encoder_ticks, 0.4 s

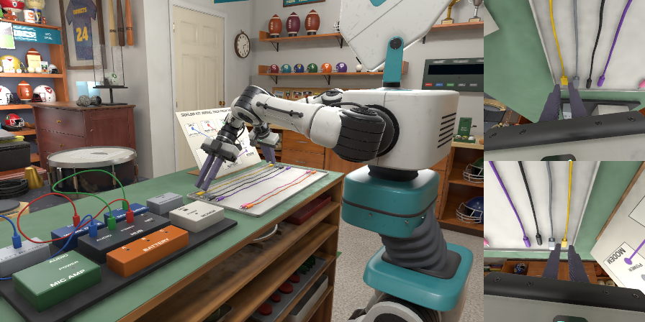R joints 98 10 -120 46 -98 88 -57, 656 -291 37, 15 -57 -81, 99 9 11, 18. L joints 100 -4 -127 45 -84 97 -35, 594 184 39, 3 60 -80, -98 -16 -15, 19. Torso joints 336. Base. Camera -208 886 380, 64 -73 -23, -75 -66 1
3162,2159,679,2571,930,3046,1396,18,3189,2000,605,2559,1097,3147,1651,19,336,0,0,2048

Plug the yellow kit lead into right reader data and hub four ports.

3144,2158,677,2565,924,3031,1402,18,3171,1998,601,2555,1090,3133,1659,19,336,0,0,2048
